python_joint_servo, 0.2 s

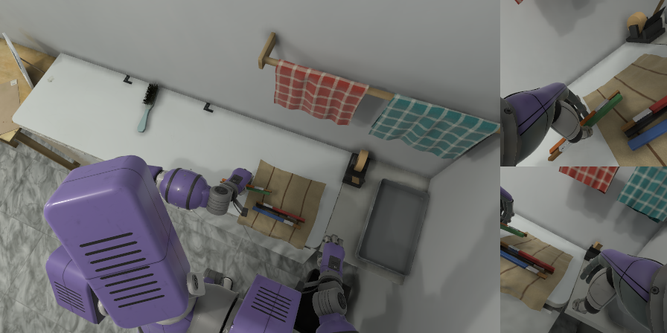R joints -34 52 12 136 8 -31 53, 315 -279 882, 26 16 -95, 97 -1 26, 42, tips 15 18 125, 21 75 125, 4 75 125, -13 76 122. L joints 73 35 -93 118 11 -81 89, 427 46 860, 8 0 -100, -100 4 -8, 16, tips 15 -30 124, 21 -62 125, 4 -59 126, -12 -57 122. Torso joints 485. Base. Camera 144 -190 1965, 30 21 -93, 39 -92 -8
right.servo_j([-0.588, 0.912, 0.208, 2.367, 0.144, -0.541, 0.919])
right.gripper.move(0.042)
right.move_thumb(0.015, 0.018, 0.125)
right.move_index(0.021, 0.075, 0.125)
right.move_middle(0.004, 0.075, 0.125)
right.move_ring(-0.013, 0.076, 0.122)
left.servo_j([1.274, 0.607, -1.622, 2.055, 0.189, -1.420, 1.555])
left.gripper.move(0.016)
left.move_thumb(0.015, -0.030, 0.124)
left.move_index(0.021, -0.062, 0.125)
left.move_middle(0.004, -0.059, 0.126)
left.move_ring(-0.012, -0.057, 0.122)
torso.move(0.485)
base.move(0.000, 0.000, 0.000)

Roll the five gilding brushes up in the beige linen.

right.servo_j([-0.592, 0.914, 0.215, 2.371, 0.145, -0.541, 0.920])
right.move_thumb(0.015, 0.018, 0.124)
left.servo_j([1.267, 0.515, -1.639, 2.048, 0.162, -1.490, 1.587])
left.gripper.move(0.001)
left.move_thumb(0.015, -0.041, 0.121)
left.move_index(0.020, -0.057, 0.123)
left.move_middle(0.004, -0.054, 0.124)
left.move_ring(-0.013, -0.055, 0.121)
torso.move(0.484)
